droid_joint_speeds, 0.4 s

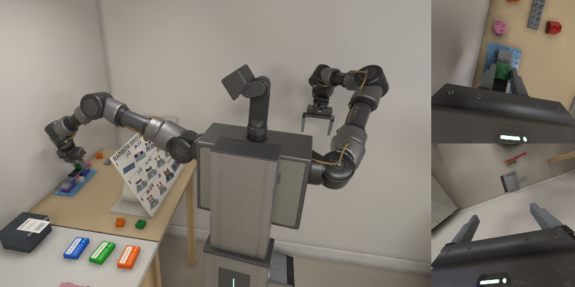R joints 130 18 -122 87 -75 38 153, 563 -206 248, 0 0 -100, 0 100 0, 110. L joints -6 112 -96 64 44 35 -53, 173 870 71, 40 6 -91, 15 -99 0, 31. Torso joints 640. Base. Camera -839 -133 833, 85 26 -45, 30 -95 1

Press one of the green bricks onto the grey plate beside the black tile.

[0.00, 0.00, 0.00, 0.00, 0.00, 0.00, 0.00, 0.00, 0.01, 0.01, -0.01, 0.01, 0.01, -0.01, 0.00, 0.57, 0.001, 0.000, 0.000, 0.000]
